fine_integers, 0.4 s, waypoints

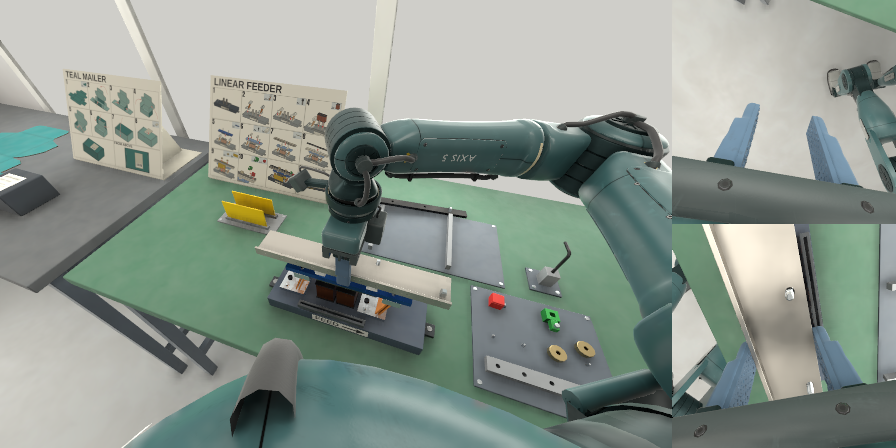R 352 -86 147, -1 0 -100, 87 -50 -1, 52. L 329 413 233, 1 0 -100, -43 -90 -1, 45. Base. Head -11 45. Camera 109 -16 491, 69 -14 -71, -19 -98 0
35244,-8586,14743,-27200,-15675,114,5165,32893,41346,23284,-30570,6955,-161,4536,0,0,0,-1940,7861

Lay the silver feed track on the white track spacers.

35344,-8608,14182,-27214,-15664,114,4120,32906,41338,23296,-30562,7135,-171,4536,3,1,1,-1905,7836
